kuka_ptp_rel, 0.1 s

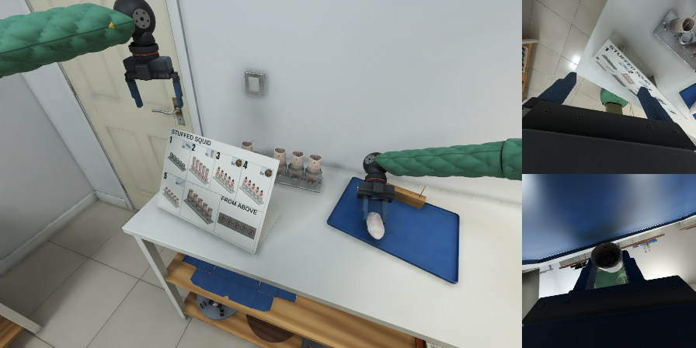R joints 93 49 -125 86 141 -105 -132, 639 -372 50, -88 24 -41, -31 -95 10, 44. L joints 105 51 -92 97 -80 98 -133, 806 297 375, 0 0 -100, 0 -100 0, 110. Torso joints 730. Base. Camera 151 -1 640, 77 0 -63, 0 -100 0

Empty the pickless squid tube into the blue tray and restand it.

R: PTP_REL {A1 0.26, A2 -0.95, A3 -0.73, A4 -0.07, A5 -0.93, A6 -0.96, A7 2.30}
R: GRIP(34.4)
